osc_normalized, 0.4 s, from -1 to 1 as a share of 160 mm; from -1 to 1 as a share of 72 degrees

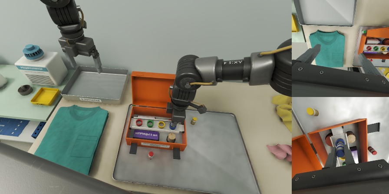R 475 1 126, 0 0 -100, -98 -19 0, 21. L 494 395 321, 0 0 -100, 0 -100 0, 110. Base. Camera 123 24 687, 61 19 -77, 30 -95 0

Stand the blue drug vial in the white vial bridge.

[0.002, -0.003, -0.073, 0.000, 0.000, 0.000, 0.67, 0.000, 0.000, 0.000, 0.000, 0.000, 0.000, -1.00, 0.000, 0.000, 0.000]
